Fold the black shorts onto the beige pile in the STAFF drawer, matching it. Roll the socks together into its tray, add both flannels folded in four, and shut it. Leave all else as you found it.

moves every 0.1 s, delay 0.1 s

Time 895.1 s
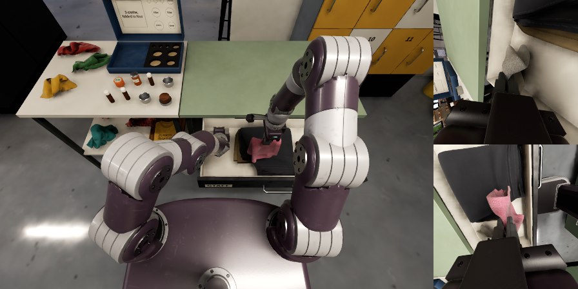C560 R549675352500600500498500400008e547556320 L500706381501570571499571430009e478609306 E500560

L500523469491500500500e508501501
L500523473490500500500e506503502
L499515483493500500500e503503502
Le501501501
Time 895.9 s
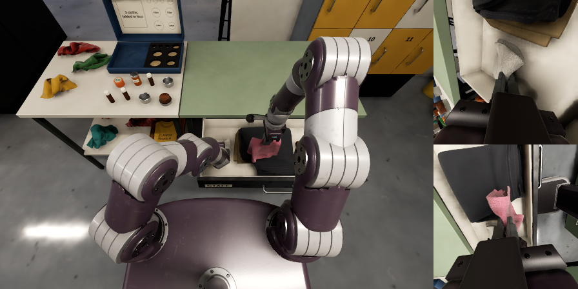C560 R549675352500600500498500400008e547556320 L500717366500580561499561420009e481609306 E500560

L499522496489501500500
L499518503490501500500
L499510515493500500500
L499503525496500500500
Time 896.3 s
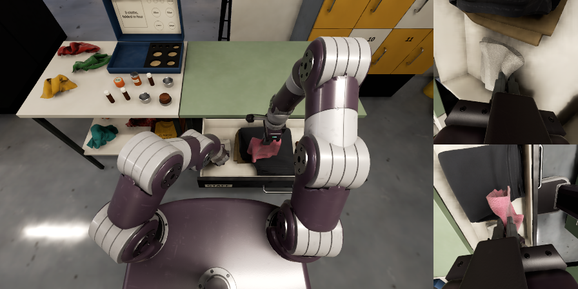C560 R549675352500600500498500400008e547556320 L500727365501588548499548413009e483613312 E500560

L499500528497500500500
L499499526
L499498516499500500500
hold
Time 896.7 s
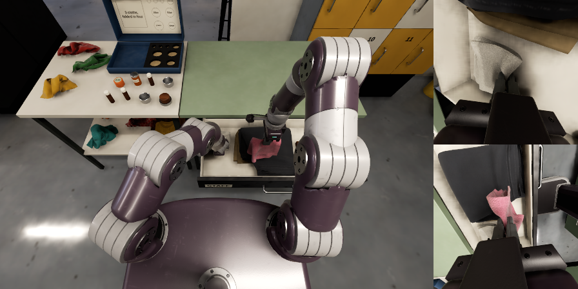C560 R549675352500600500498500400008e547556320 L500728377500590544499544410009e484614323 E500560

hold
hold
hold
hold
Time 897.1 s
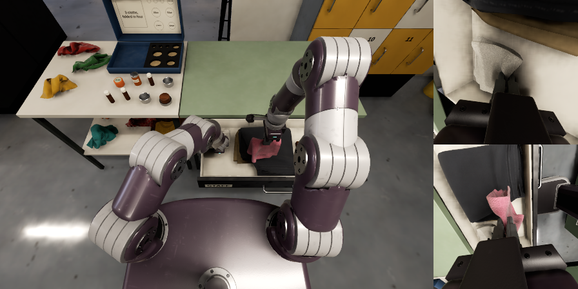C560 R549675352500600500498500400008e547556320 L500728378500590544499544410009e484614324 E500560

L499499498499500500513
L499501496497500500500
L499503494494500500522
L499503493492500500500
L499501492491500500515
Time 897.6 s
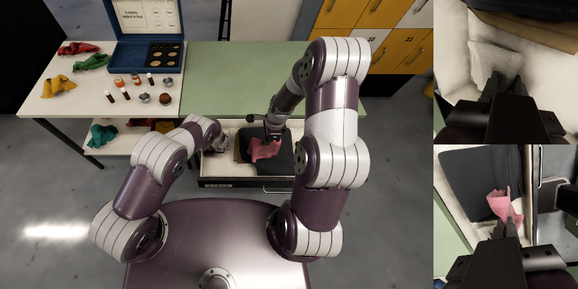C560 R549675352500600500498500400008e547556320 L500728377500592540499540408037e485613326 E500560

L499499491491500500500
L499496490491500500500
L499484491492500500500
L499472492492500499500
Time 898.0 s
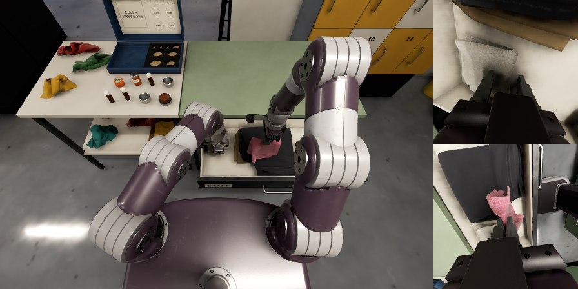C560 R549675352500600500498500400008e547556320 L500729374500596527499527404052e487608333 E500560

L499466494492500499500
L497465495493500499500
L495465497494500500500
L494464499495500500500
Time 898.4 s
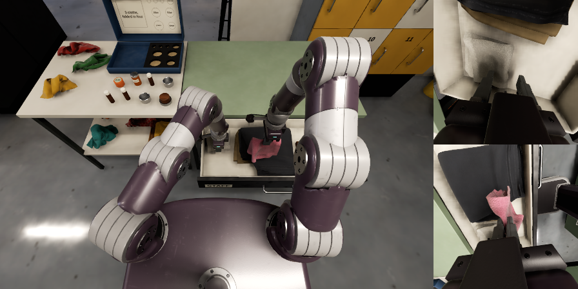C560 R549675352500600500498500400008e547556320 L499715371500599516499516401052e485595334 E500560

L493464500495500500497
L492464500494500500497
L489466498494500500500
L478472496
